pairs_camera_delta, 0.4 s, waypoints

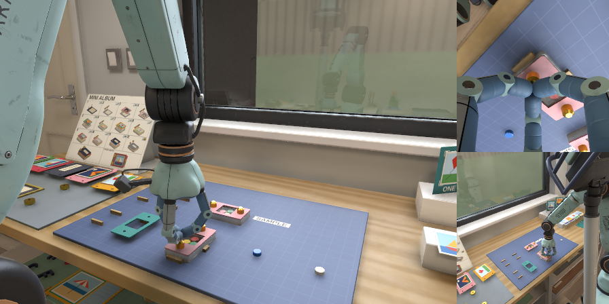R -89 156 551, 0 96 26, 18 -26 95, 2, tips 0 -9 133, 7 4 133, -8 5 133. Base. Camera 338, 0 -97 -26

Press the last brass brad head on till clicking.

position x=+0 y=+4 z=+1 grip=-2 thumb thumb_x=+0 thumb_y=+4 thumb_z=-1 index index_x=-6 index_y=-3 index_z=-3 middle middle_x=+5 middle_y=-4 middle_z=-2
